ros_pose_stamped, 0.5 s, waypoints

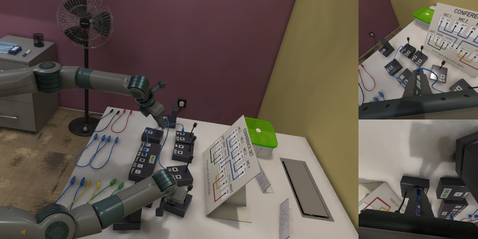R 912 -76 61, 39 43 -81, -74 67 0, 11. L 937 187 243, 54 21 -82, 37 -93 0, 11. Base. Camera 495 -856 949, 38 77 -51, 92 -36 15
right_pose: {position: {x: 0.9123, y: -0.0756, z: 0.0606}, orientation: {x: -0.388, y: 0.869, z: 0.124, w: 0.280}}
right_gripper: {position: 0.0108}
left_pose: {position: {x: 0.9366, y: 0.1872, z: 0.2435}, orientation: {x: -0.936, y: -0.179, z: -0.298, w: 0.057}}
left_gripper: {position: 0.0108}
base: {forward: 0.0000, left: 0.0000, turn_left: 0.000}

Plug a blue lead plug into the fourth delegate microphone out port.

right_pose: {position: {x: 0.9128, y: -0.0759, z: 0.0595}, orientation: {x: -0.388, y: 0.872, z: 0.122, w: 0.272}}
right_gripper: {position: 0.0238}
left_pose: {position: {x: 0.9376, y: 0.1871, z: 0.2429}, orientation: {x: -0.936, y: -0.179, z: -0.297, w: 0.057}}
left_gripper: {position: 0.0000}
